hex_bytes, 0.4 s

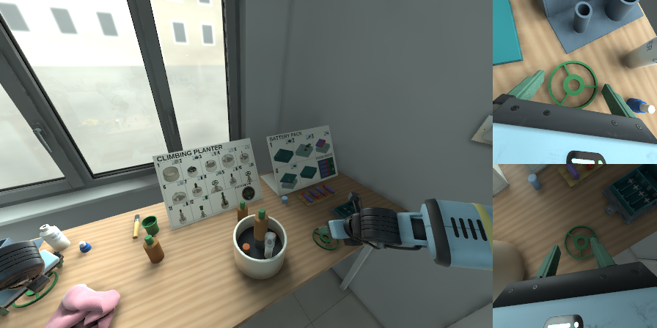R 291 485 369, -6 82 58, 100 0 9, 58. L -618 551 229, -53 84 14, 25 -1 97, 110. Base. Camera 569, 0 52 86, 100 0 0

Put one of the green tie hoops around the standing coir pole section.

80080080080080080079E7FC80080D8087FC8025D1800800800
